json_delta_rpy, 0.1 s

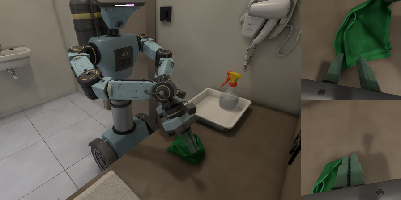R 734 -243 835, 62 -4 -79, -4 -100 1, 3. L 625 -159 794, 62 -17 -77, -28 -96 -1, 30. Camera 894 -608 1239, -60 63 -50, 73 68 -3

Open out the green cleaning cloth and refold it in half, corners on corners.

{"right": {"position": {"x": 0.0, "y": 0.1, "z": 0.0}, "grip": 0.05}, "left": {"position": {"x": 0.8, "y": -0.4, "z": -0.4}, "grip": 0.24}}
